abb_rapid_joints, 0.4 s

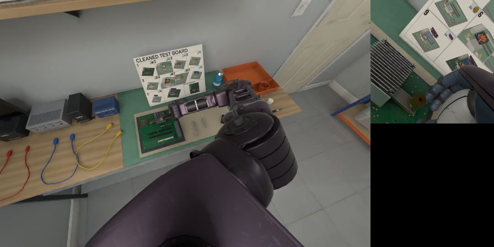R joints 37 55 -77 102 12 -63 94, 455 -260 59, 0 0 -100, 91 -41 0, 21, tips 13 23 105, 20 58 106, 5 54 105, -9 34 56, -18 33 50. Torso joints 801. Base. Head -42 62. Camera 99 -46 703, 35 -31 -88, -67 -74 0
MoveAbsJ [37.4,54.7,-77.3,101.6,12.3,-62.9,93.6], vmax, fine, tool0;
g_MoveTo 20.6;
Set_thumb [13.2,23.2,104.5];
Set_index [20.1,58.4,105.7];
Set_middle [5.1,54.2,104.7];
Set_ring [-8.5,33.9,55.5];
Set_little [-17.9,32.8,49.6];
Set_torso [801.2];
Set_base [0.0,0.0,0.0];
Set_head [-41.9,61.7];

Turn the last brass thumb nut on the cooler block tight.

MoveAbsJ [41.6,50.1,-78.4,96.4,15.1,-63.4,91.5], vmax, fine, tool0;
g_MoveTo 19.3;
Set_thumb [13.6,23.6,104.6];
Set_index [19.7,54.9,105.4];
Set_middle [5.1,55.2,104.7];
Set_ring [-8.6,33.6,54.9];
Set_little [-17.4,32.8,48.9];
Set_torso [799.4];
Set_base [-0.3,-0.1,0.0];
